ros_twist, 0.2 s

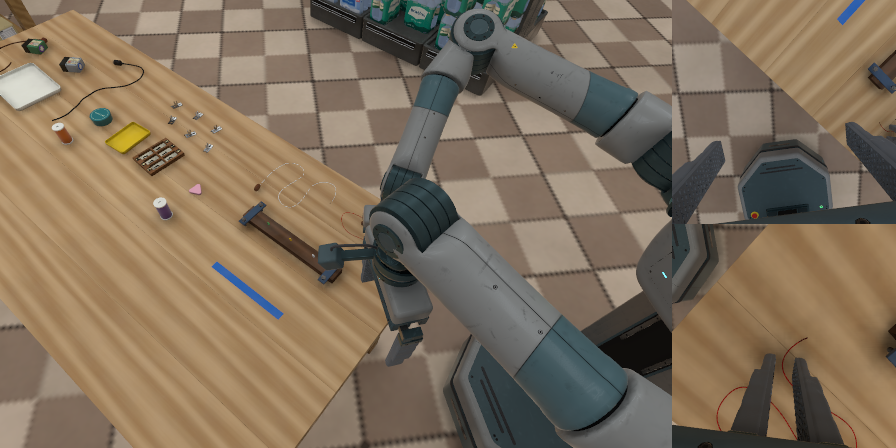R 556 -345 23, 0 -1 -100, 97 -25 0, 19. L 678 -90 298, 0 0 -100, 0 -100 0, 128. Camera 821 119 899, -16 -54 -83, -97 23 4

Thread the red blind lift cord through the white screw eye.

right_twist: {linear: {x: 0.000, y: -0.001, z: -0.020}, angular: {x: -0.01, y: 0.00, z: -0.06}}
right_gripper: {position: 0.016}
left_twist: {linear: {x: 0.000, y: 0.000, z: 0.000}, angular: {x: 0.00, y: 0.00, z: 0.00}}
left_gripper: {position: 0.128}
